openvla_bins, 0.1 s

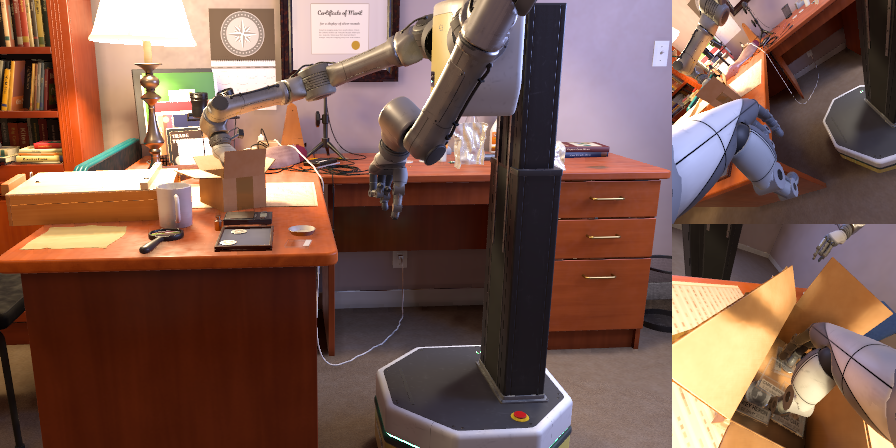R -296 -91 1927, 0 96 27, 55 23 -80, 62, tips 12 12 134, 25 89 136, 6 89 136, -11 90 132. L 119 -30 1415, 0 97 25, 24 25 -94, 41, tips 13 -12 130, 16 -90 131, 7 -47 80, -11 -43 71. Camera 1186, 0 -97 -25

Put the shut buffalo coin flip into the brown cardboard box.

129 128 127 127 128 127 153 128 128 128 128 128 128 128 128 128 128 128 128 128 128 128 128 128 128 100 128 128 128 128 128 128 128 128 128 128 128 128
